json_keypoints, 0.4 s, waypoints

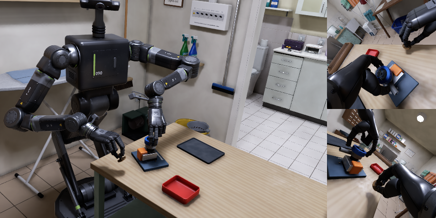R 458 -166 879, 46 27 -85, 74 42 53, 6, tips 16 36 124, 23 56 125, 6 57 125, -10 43 56, -22 42 51. L 469 -5 909, 0 0 -100, -86 50 0, 65, tips 15 -7 124, 24 -86 126, 7 -86 125, -10 -40 66, -21 -39 60. Base. Camera 1329 -766 1541, -67 63 -39, 66 75 9
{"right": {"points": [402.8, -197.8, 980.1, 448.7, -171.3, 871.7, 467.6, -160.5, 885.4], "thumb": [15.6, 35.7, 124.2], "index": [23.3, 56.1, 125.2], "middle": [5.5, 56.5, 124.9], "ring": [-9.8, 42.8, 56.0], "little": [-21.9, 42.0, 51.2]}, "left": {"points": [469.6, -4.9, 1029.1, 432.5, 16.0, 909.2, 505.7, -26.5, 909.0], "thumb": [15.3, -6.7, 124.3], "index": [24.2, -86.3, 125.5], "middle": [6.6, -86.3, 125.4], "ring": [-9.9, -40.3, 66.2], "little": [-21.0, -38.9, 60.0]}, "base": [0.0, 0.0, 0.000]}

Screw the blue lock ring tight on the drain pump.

{"right": {"points": [402.7, -197.9, 980.1, 450.8, -170.2, 873.3, 465.5, -161.9, 883.9], "thumb": [16.6, 43.0, 122.0], "index": [22.1, 50.8, 123.2], "middle": [5.5, 53.9, 123.8], "ring": [-9.9, 42.9, 55.6], "little": [-21.6, 42.0, 51.3]}, "left": {"points": [470.9, -6.4, 1029.7, 431.9, -22.7, 909.7, 509.8, 10.4, 909.7], "thumb": [15.4, -6.7, 124.3], "index": [24.2, -86.9, 125.5], "ring": [-9.9, -40.3, 66.3], "little": [-21.0, -39.0, 59.4]}, "base": [-0.1, 0.1, 0.000]}
